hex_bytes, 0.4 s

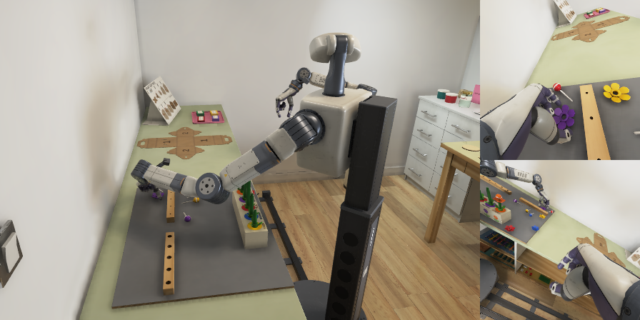R 230 530 1752, 3 98 -20, -99 0 -16, 17, tips 15 24 125, 15 70 125, 6 43 74, -10 40 66, -21 39 60. L -359 776 1366, 27 94 21, 52 4 -85, 36, tips 15 -12 125, 15 -81 126, 6 -44 74, -10 -41 66, -21 -39 59. Base. Camera 806, 0 41 91, 100 -1 0

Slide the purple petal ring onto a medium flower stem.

800800800800800800D068008008008008008008008008008008008008008008007EC804833800800800B8C8007D080080085A800800800800800800800800800800800800800
